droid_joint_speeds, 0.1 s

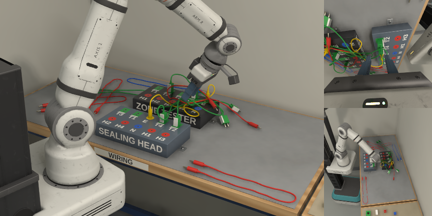R joints 21 17 113 25 71 -136, 462 -61 162, -13 48 -87, -98 -22 2, 37. Torso joints 481. Base. Camera -632 -1001 805, 65 63 -43, 70 -71 2

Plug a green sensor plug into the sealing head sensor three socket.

[-0.37, 0.01, -0.18, -0.40, -0.33, 0.90, 0.79, 0.000, 0.000, 0.000, 0.00]
